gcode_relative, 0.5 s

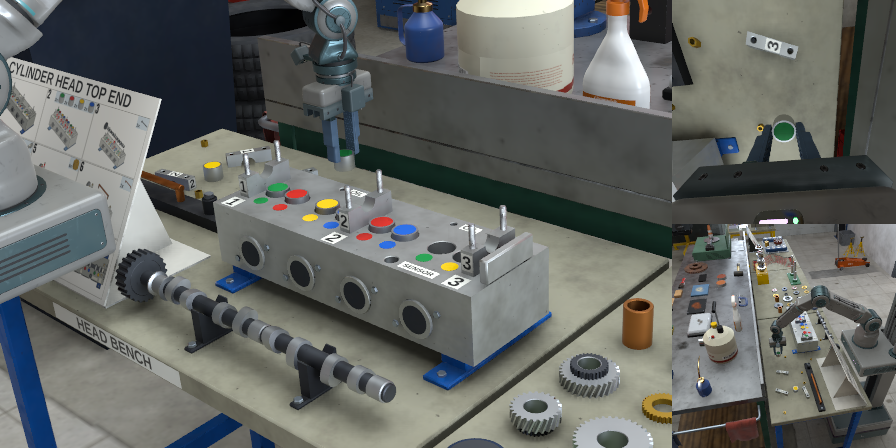R 619 -101 89, 1 1 -100, 100 0 1, 32. Base. Camera -470 -1262 712, 61 67 -43, 71 -70 -9

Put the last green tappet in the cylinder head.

G91 G1 X-48.5 Y-87.9 Z60.2 A-0.5 B0.3 C0.5 S26.6
